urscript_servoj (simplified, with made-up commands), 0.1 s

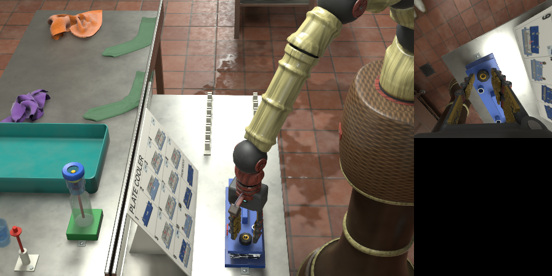R joints -44 38 32 77 0 32 153, 482 438 957, 0 0 -100, 94 -33 0, 44. Torso joints 419. Base. Camera 467 1456 2160, 9 -76 -65, -99 -10 -1
servoj([-0.7694, 0.6600, 0.5626, 1.3484, -0.0005, 0.5602, 2.6769])
rq_move(170)
set_torso([0.419])
set_base([0.000, 0.000, 0.0000])

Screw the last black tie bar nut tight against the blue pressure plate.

servoj([-0.7682, 0.6582, 0.5629, 1.3481, 0.0026, 0.5643, 2.1472])
